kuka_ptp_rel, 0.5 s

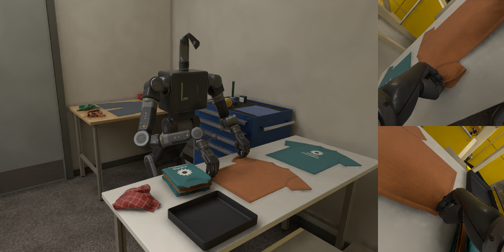R joints 23 27 -43 108 9 -78 46, 453 -132 815, 0 0 -100, 100 2 0, 0, tips 15 53 119, 22 54 125, 4 55 125, -12 50 122, -28 53 109. L joints 0 26 -27 125 1 -81 38, 361 170 816, 1 0 -100, -100 -1 -1, 0, tips 15 -47 120, 20 -59 126, 3 -55 124, -12 -52 122, -27 -54 109. Torso joints 341. Base. Camera 1470 -1019 1482, -78 56 -29, 58 81 2

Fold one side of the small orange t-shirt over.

R: PTP_REL {A1 1.00, A2 -0.14, A3 0.29, A4 0.31, A5 1.20, A6 -1.71, A7 0.00}
R: SET_thumb({thumb_x 0.5, thumb_y 1.1, thumb_z -0.8})
R: SET_index({index_x -0.6, index_y -1.0, index_z -0.3})
L: PTP_REL {A1 2.51, A2 -0.33, A3 0.73, A4 1.37, A5 2.40, A6 -4.10, A7 -1.01}
